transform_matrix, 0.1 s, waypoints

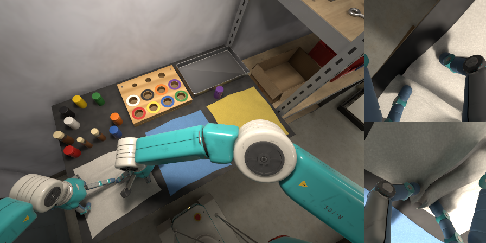R 479 66 11, -1 1 -100, 100 -8 -1, 21, tips 0 -18 122, 94 0 110, 0 16 121, -94 0 110. L 503 270 13, 0 0 -100, 100 -8 0, 55, tips 0 33 124, 96 0 108, 0 -36 123, -96 0 108. Base. Camera 345 18 642, 33 -23 -91, -50 -87 4
right matrix: 0.077 0.997 -0.012 0.479 0.997 -0.077 0.008 0.066 0.007 -0.013 -1.000 0.011; gripper: 0.021; thumb: 0.000 -0.018 0.122; index: 0.094 0.000 0.110; middle: 0.000 0.016 0.121; ring: -0.094 0.000 0.110
left matrix: 0.083 0.997 0.004 0.503 0.997 -0.083 -0.004 0.270 -0.004 0.004 -1.000 0.013; gripper: 0.055; thumb: 0.000 0.033 0.124; index: 0.096 0.000 0.108; middle: 0.000 -0.036 0.123; ring: -0.096 0.000 0.108
base: 0.000 0.000 0.000

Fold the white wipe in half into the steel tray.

right matrix: 0.077 0.997 -0.013 0.480 0.997 -0.077 0.008 0.066 0.007 -0.013 -1.000 0.010; gripper: 0.026; thumb: 0.000 -0.020 0.122; index: 0.096 0.000 0.110; middle: 0.000 0.018 0.122
left matrix: 0.079 0.997 -0.003 0.503 0.997 -0.079 -0.005 0.270 -0.005 -0.003 -1.000 0.009; gripper: 0.039; thumb: 0.000 0.024 0.121; index: 0.094 0.000 0.110; middle: 0.000 -0.023 0.120; ring: -0.093 0.000 0.111
